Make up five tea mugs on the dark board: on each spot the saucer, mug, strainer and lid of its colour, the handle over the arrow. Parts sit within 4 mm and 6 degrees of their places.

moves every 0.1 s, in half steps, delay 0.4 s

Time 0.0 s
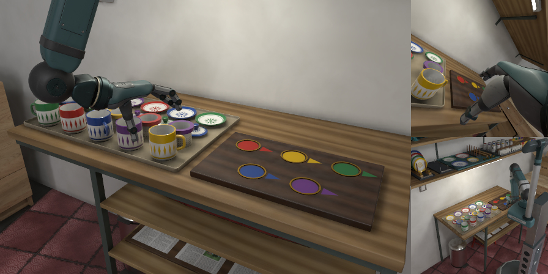C526 R469575435539588528576452545096t515488623i521606624m504606625e454459420

hold
R505496504499500502500
R516488509496500505500
R525476527491496508500
R531462547488492513500
R515454567485486516500
R489450582484480518500
R463454587485474516500
R445462588485472514500
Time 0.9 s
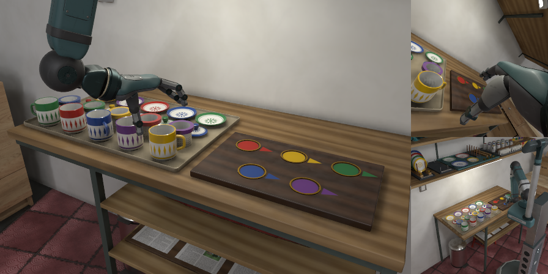C526 R474571440533591524577459549096t515488623i521606624m504606625e447447418

R434468584488472511500
R426472582491472510500
R421476580491472508500
R417480577491472508500
R416480574492472506500
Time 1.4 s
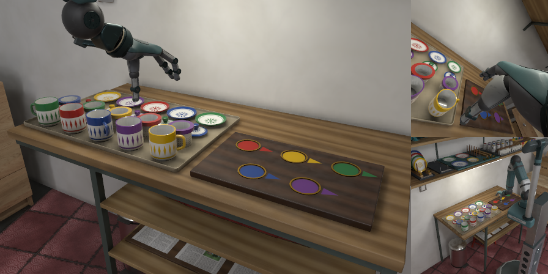C526 R464560461516597517567477570096t515488623i521606624m504606625e427429417

R414482574492472506500
R412482573494474506500
R411484571494474505500
R409486570494474505500
R407486570492474504500
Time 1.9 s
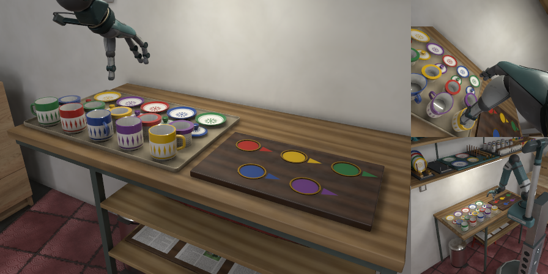C526 R443555480507599511548487587096t515488623i521606624m504606625e412424419

R408486568493476502500
R408486568495476503500
R408488566495478503500
R409488564495480503500
R418490556495482503500
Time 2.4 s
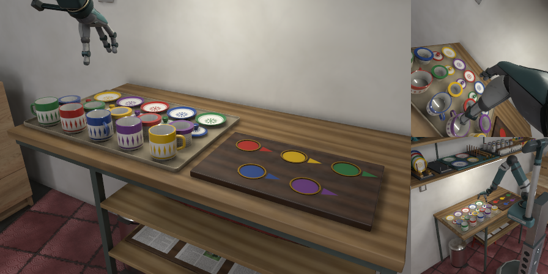C526 R420551498502600505527494596096t515488623i521606624m504606625e402424423

R431490548496484501500
R453494531497490501500
R474496517
R487498507502498501500
R493498502
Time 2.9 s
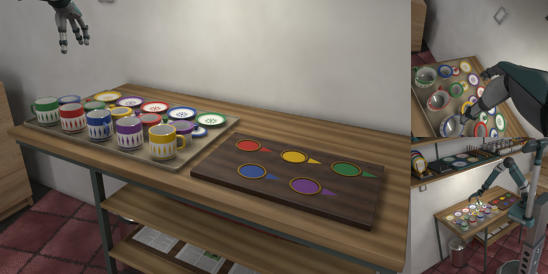C526 R399548513500600500510500600096t515488623i521606624m504606625e394427428

hold
R499500502
hold
R500500500
hold
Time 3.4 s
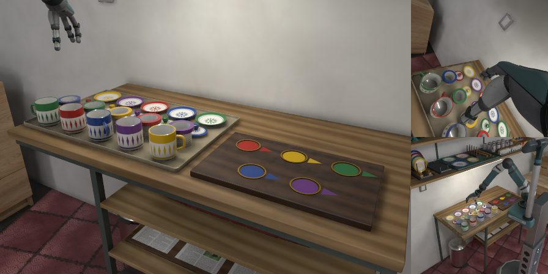C526 R395547515500600500507500600096t515488623i521606624m504606625e393427429

R500504500
R500514500e500514500
R500528500e501530498
R501542498e500542500
R500552500e500548506
R500552500e500548506
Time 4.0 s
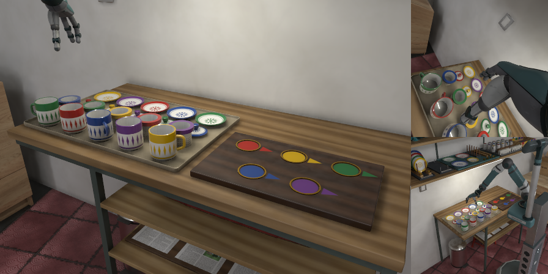C526 R395549515500600501507499600096t515488623i521606624m504606625e393429430

R500546500e499544502
R500542500e500542500
R501542498e500542500
R500540500e500542500
R502538501e501540498
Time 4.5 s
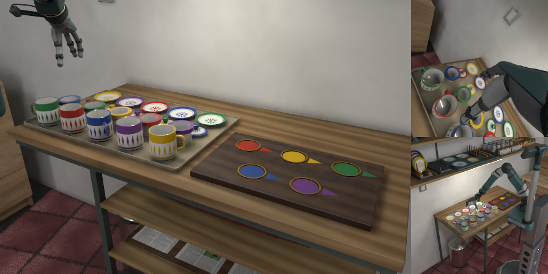C526 R395561515500600500507500600096t515488623i521606624m504606625e393440430

R500542500e500542500
R500542500e500542500
R500540500e500542500
R500532500e500538494
R501522498e499528491
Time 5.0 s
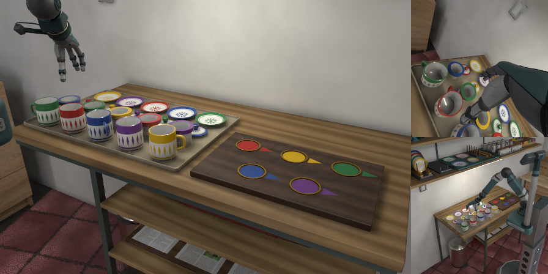C526 R395572515500600501507499600096t515488623i521606624m504606625e393451430

hold
hold
hold
hold
hold
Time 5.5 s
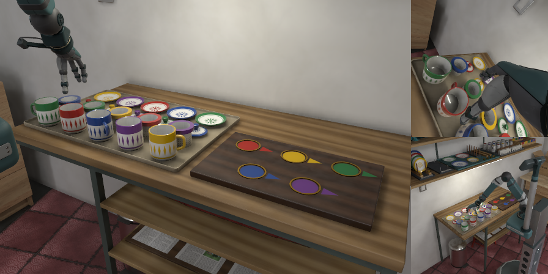C526 R395579515500600500507500600096t515488623i521606624m504606625e393460429

R500500500i500501500
Rt500495498i500507497m500503498
Rt498487494i500515492m500511494
Rt499481488i500519487m500515490
Rt501480485i500519486m500520485
Rt500487488i500513488
Rt500494493m500510492
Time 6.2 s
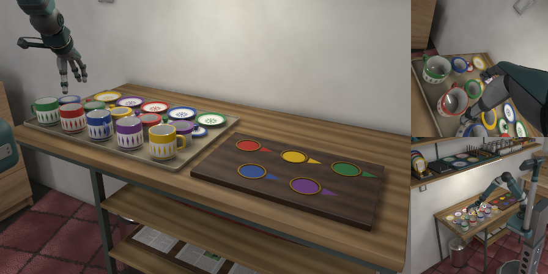C526 R395579515500600500507500600096t515484621i521610622m504610623e393459429

Rt500498497
hold
B500500498
B500500491
B500500479
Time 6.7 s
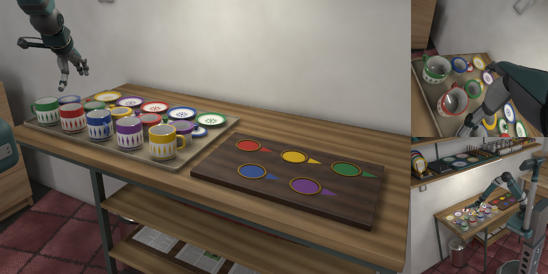C526 R395579515500600500507500600096t515464606i521630607m504630608e393459429

R502500501 B500500466
B500500455
R502500501 B500500445
R503500499 B500500436
B500500429
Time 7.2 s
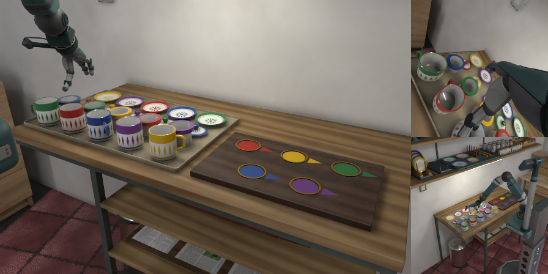C526 R403579514500600500513500599096t515464606i521630607m504630608e396459429

B500500424
B500500421
B500500420
B500500421
B500500424
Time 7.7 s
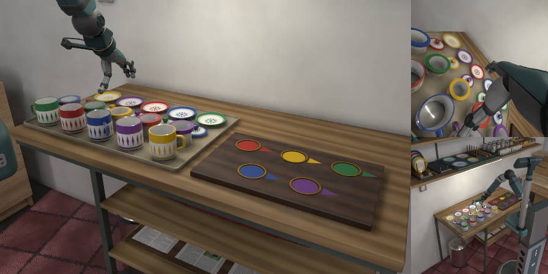C526 R438579505500600500536500593096t515464606i521630607m504630608e411459424

B500500429
B500500436
B500500445
B500500456
R500500500 B500500467
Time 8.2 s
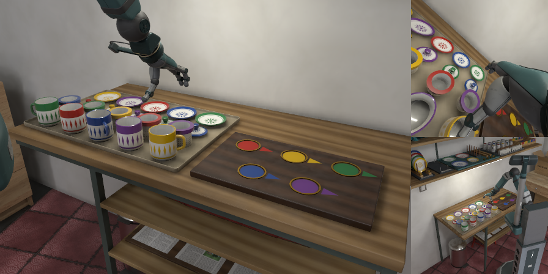C526 R476579484500600500560500580096t515464606i521630607m504630608e427459413

B500500479
R499500502 B501500492
B508500504
B521500516
B535501526
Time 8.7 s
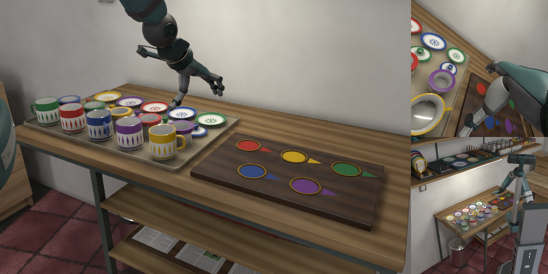C526 R492579469500600500572500570096t515464606i521630607m504630608e434459406

R503504503 B548502535
B556502539
R499500502 B561502541
B561502542
B558502541
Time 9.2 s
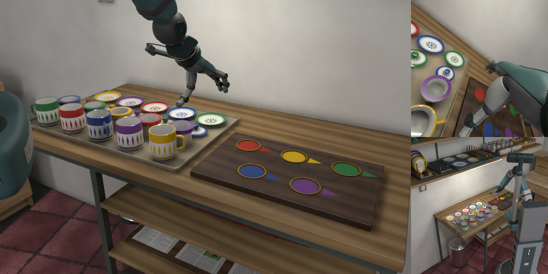C526 R497579482500600501567499574096t515464606i521630607m504630608e443459415

B550502536
B539501528
B525501518
R499498496500500500500 B511501507
hold
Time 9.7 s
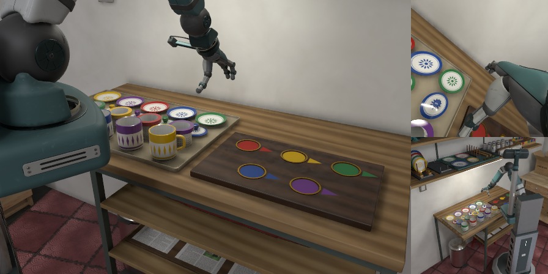C526 R506580512500600500555500583096t515464606i521630607m504630608e461459438

hold
hold
hold
hold
hold
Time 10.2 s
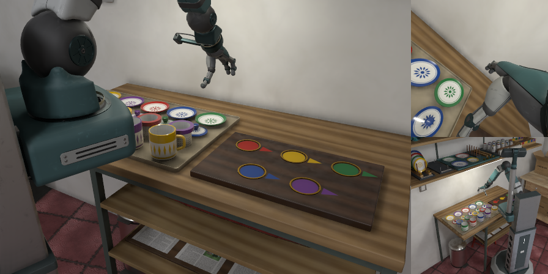C526 R507579518500600500553500585096t515464606i521630607m504630608e465459443

R492504506501496498500t500504505i500493506m500494506 B500500500
R483508514499490496500t500512510i500487510m500488510
R469518524498482493500i500487510m500488510
R456526534497476491500t500509507i500490507m500488509
R445534542497470489500t500506504m500494504
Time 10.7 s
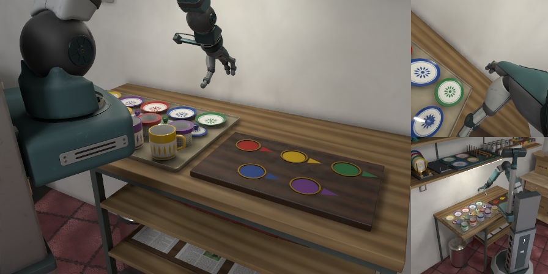C526 R506580519501600500552499586096t515465607i521629608m504630609e465460443

R439540548498468487500i500496503m500495503
R434546551498466485500t500503501i500499500m500499500
R434548551498466485500t500498499i500495502m500496501
R434550551500466485500t500495497i500499500m500499500
R435550547500468485500t500501501i500501500
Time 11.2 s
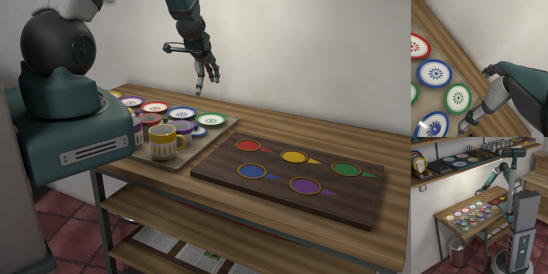C526 R495587527510600499531498595096t515478618i521615619m504615621e462464451

R444544539500472487500t500509503i500497501m500498500
R454536532501478490500t500503501i500501500m500501500
R471522520502488494500t500503500i500497501m500499500
R484512510501494498500t500507502i500494502m500497501
R492504504t500499500i501500500m500501500
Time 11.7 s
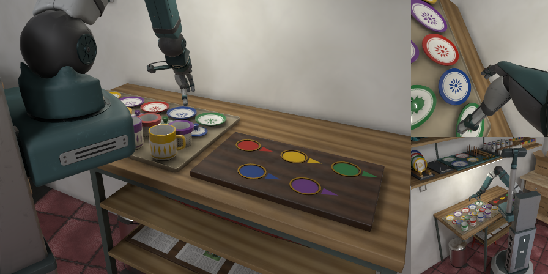C526 R480600540523597503501497600096t515479619i521613620m504613621e457475463

Rt500504502i500498501m500499501
R497500501t500495499i500505499m500503500
Ri500503499
R500500500m500502499
hold
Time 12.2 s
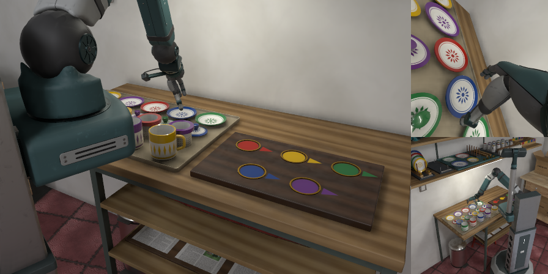C526 R476603543525597505495497600096t515484620i521610621m504612622e456478466

R500502500
R501508498
R501516498
R501528498
R499538497
R499542497
R501536498
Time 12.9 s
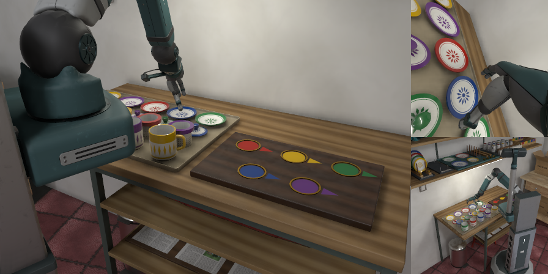C526 R476604543525597505495497600096t515481619i521613620m504614621e456479467

R500524500
R500512500
R500504500
hold
hold
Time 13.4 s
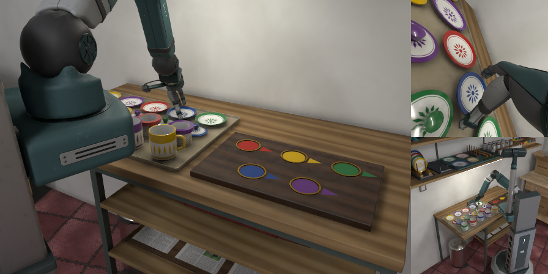C526 R476614542525597505495497600096t515481619i521613620m504614621e457485471

hold
Rt500508503i500494502m500494501
Rt501508503i501494502
Rt501506502i501494502m500494501
Rt502508503i500494502m500494501
Rt501508503i500494502m500494501
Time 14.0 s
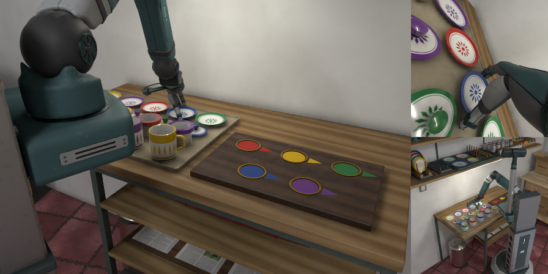C526 R476614542525597505495496600096t515482620i521612621m504613621e457486471

Rt501508503m500494501
Rm500494501
hold
hold
R500496500t500509502
R500490500
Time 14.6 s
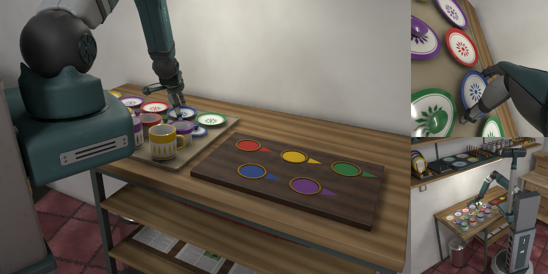C526 R476614542525597505495497600096t516487623i522606623m504605623e457486471

R500480500
R500472500
R500476500
R500486500
R500492500
R500494500
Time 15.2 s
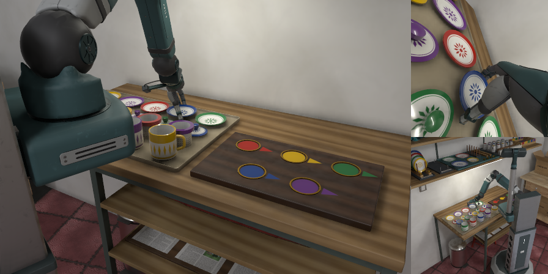C526 R476610542525597505495496600096t516488623i522606623m504606623e457483470

hold
hold
hold
R505490491
R511478478500502500500
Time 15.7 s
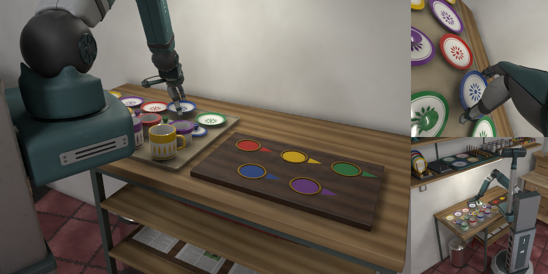C526 R476608542525597505495496600096t517488623i522606623m504606623e456481469

R521464458500506500500
R530458438500510500500
R539456422500512500500
R547458410500514500500
R551464405500516500500
R552470401500518500500
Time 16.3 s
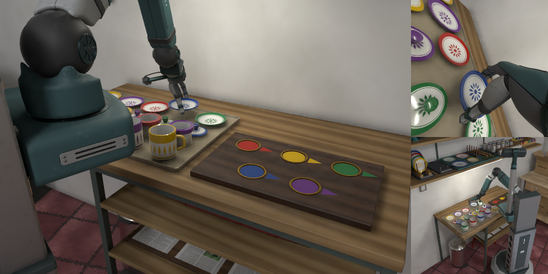C526 R480602534525597504499496600096t517488623i522606623m504606623e458474463

R554476400498520499500
R554482400498522499500
R555488398498524499500
R557492398498524499500
R557498396498526499500
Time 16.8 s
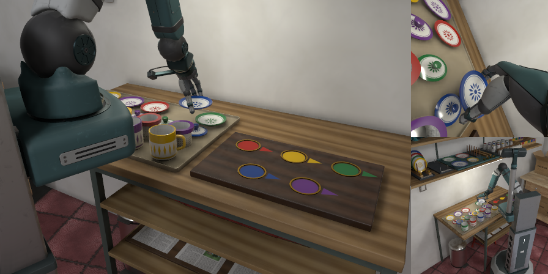C526 R492593510526597500514496599096t517488623i522606623m504606623e462462448

R557504396498528499500
R557508396500528500500
R555512396498530499500
R555520396498530499500
R555526396498530499500
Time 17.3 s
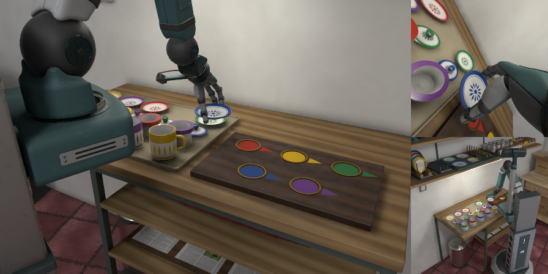C526 R507592481525597494538496592096t517488623i522606623m504606623e468457437

R556530400498530499500
R552534405500530500500
R545536417500526500500
R535534435498520499500
R521524458498512499500
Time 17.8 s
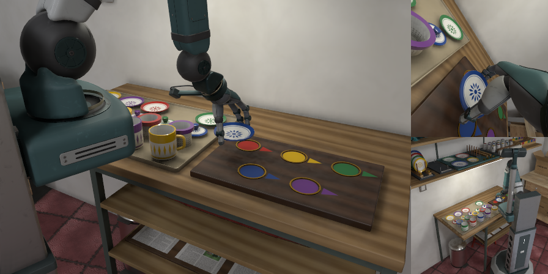C526 R519597458522597488559496581096t517488623i522606623m504606623e480460430

R511512478
R505506489
hold
hold
hold
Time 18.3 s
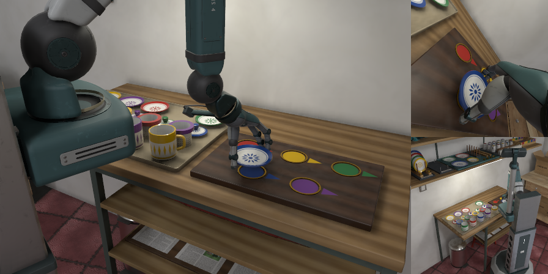C526 R526604444520597484571497571096t517488623i522606623m504606623e490465426

hold
R501508498500502500500
R503516499
R503524499
R501528498
R499522497
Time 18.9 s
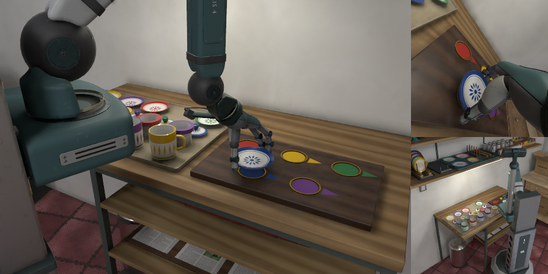C526 R526605444520597484571497570096t517488623i522606623m504606623e491466426

R500512500
hold
hold
hold
Rt500506502i500497501m500496501
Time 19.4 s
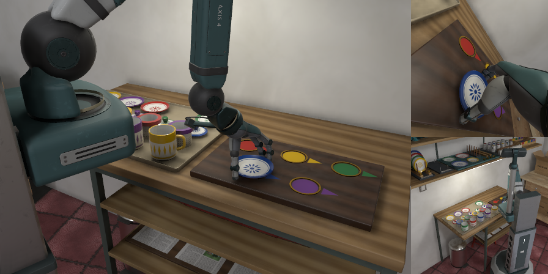C526 R526611443520597484571497570096t516488623i522606623m504606623e496472428

Rt500502500i500499500m500499500
Rt500499500i500501499m500501499
Rt500498500i500503498m500503498
R500500500t500496499i500506497m500505497
Rt499489494i499510494m500510495
R500498500i499507497m500508498
R500486500t499497497i499502500m500503501
R496470505500498500500t500502500i500497503m500498503
R482458526500492500500
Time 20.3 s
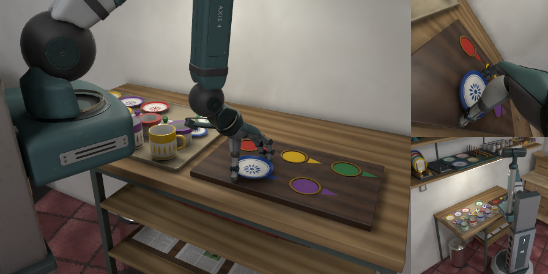C526 R526611443520597484571497570096t516482621i522612619m504611620e496472428

R466450550502484501500t500502501i500498501
R451454571502478501500
R442462587501474503500
R437472594501472503500m500501500
R436476597501470503500
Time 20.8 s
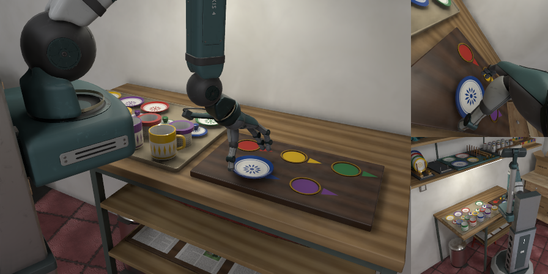C526 R523603448521597486567496574096t516479618i522613620m504613621e488464428

R434482599501470503500
R434486599503472503500
R431490600503472503500
R431492602501472503500
R431496602501474504500
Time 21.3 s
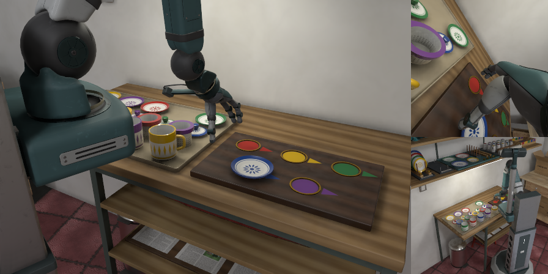C526 R508595472522597492546497589096t516480619i521613620m504614621e472458435

R431498602501476504500
R429502599503476503500
R429504599503478503500
R431506600501480504500
R431508600501480504500
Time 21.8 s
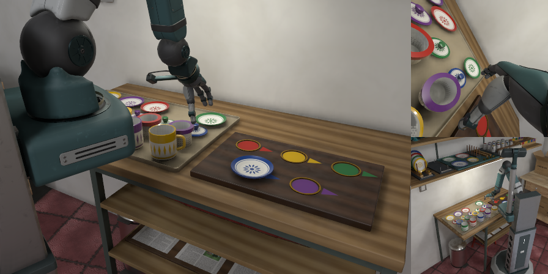C526 R491593497521598498524497597096t516480619i521613620m504614621e462459443

R432510598501482503500
R432512598501484503500
R432516598501486503500
R432518598501486503500
R433520594501486503500
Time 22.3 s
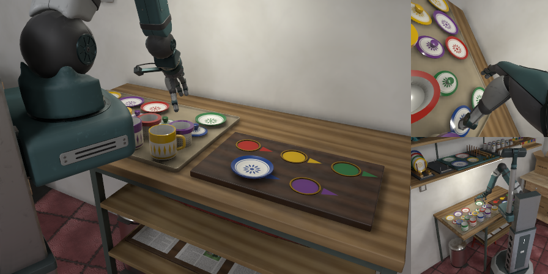C526 R474595522519598502506497600096t516480619i521613620m504614621e454464454

R436522591501488503500
R447524578501492503500
R458522560501494503500
R472514537
R484506518502498501500
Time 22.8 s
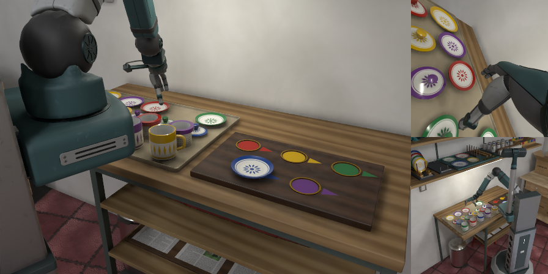C526 R457600547516599504493497600096t516480619i521613620m504614621e447476467

R494504506
hold
R500502500500500500500
hold
hold
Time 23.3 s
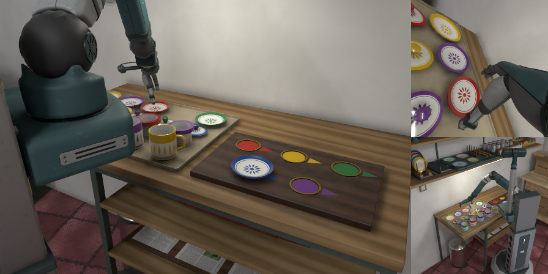C526 R450603557515599505490497599096t516480619i521613620m504614621e444482471

R500506500
R500516500
R500530500
R500538500
R500540500
R500536500
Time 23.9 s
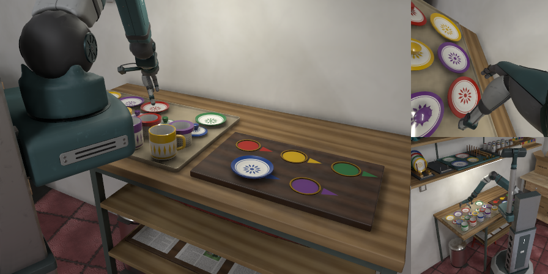C526 R450605557515599505490497599096t516480619i521613620m504614621e444484472

R501524498
R501512498
hold
hold
R500500500
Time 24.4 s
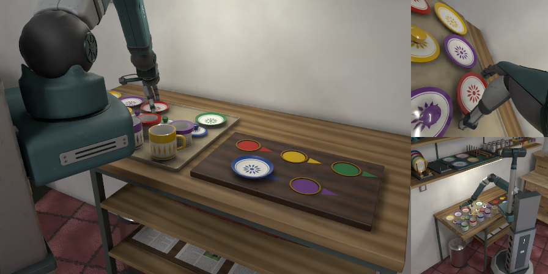C526 R450614557515599505490497599096t516480619i521613620m504614621e445490476

hold
Rt499502501i500498501m500498502
Rt500508503i501494502m500494501
Rt500505502m500494501
Rt501507503i500494502m500494501
Rt501508503i500494502m500494501
Rt501508503i500494502m500494501
Rt501509503m500494501
Rm500494501
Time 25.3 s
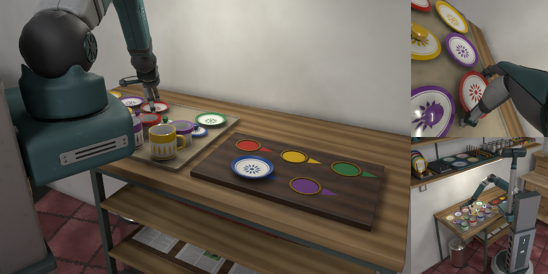C526 R450614557515599505490497599096t515486621i522607622m504608623e445490476

Rt501510502i499495501
hold
hold
Rt500509502
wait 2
R499496502
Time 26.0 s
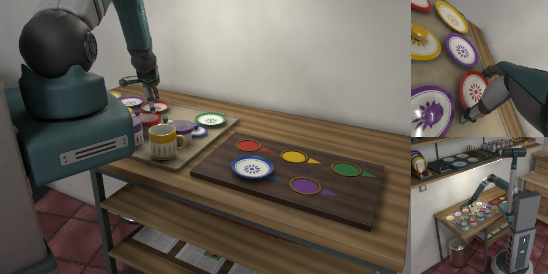C526 R450614557515599504490497599096t517489623i522606622m503606623e445490476

R500490500
R500480500
R500472500
R500476500
R500484500
R500492500
R500496500
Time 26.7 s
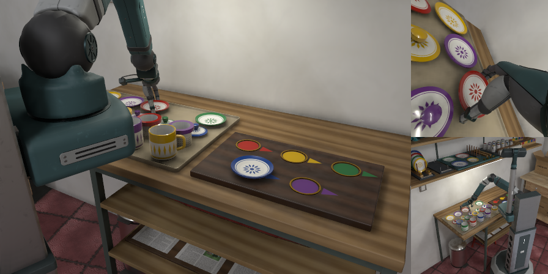C526 R450611557515599505490497599096t517489623i522606622m503606623e445488474

hold
R500498500
hold
hold
R507492490500502500500
R519484481500504500500
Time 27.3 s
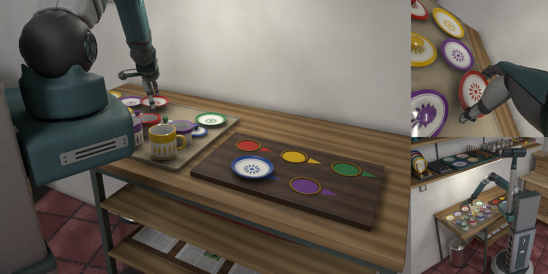C526 R450608557515599505490497599096t517489623i522606622m503606623e444486474

R534476465500506500500
R549472450500510500500
R564472436500514500500
R573474428500516500500
R578476424500518500500
R579480422498518499500
